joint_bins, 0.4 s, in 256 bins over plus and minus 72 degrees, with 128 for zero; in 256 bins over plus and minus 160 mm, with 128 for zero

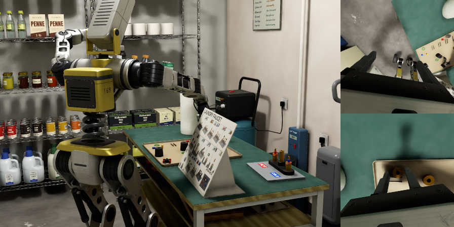R joints 74 13 -101 29 -99 60 57, 644 -248 43, 23 -15 -96, -57 -82 0, 43. L joints 125 37 -113 71 -64 99 -149, 511 264 410, 0 0 -100, 2 -100 0, 110. Torso joints 388. Base. Camera -1357 -988 581, 88 43 -19, 44 -90 -2

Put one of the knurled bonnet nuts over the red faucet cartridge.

127 126 128 124 128 127 126 100 128 128 128 128 128 128 128 255 128 128 128 128
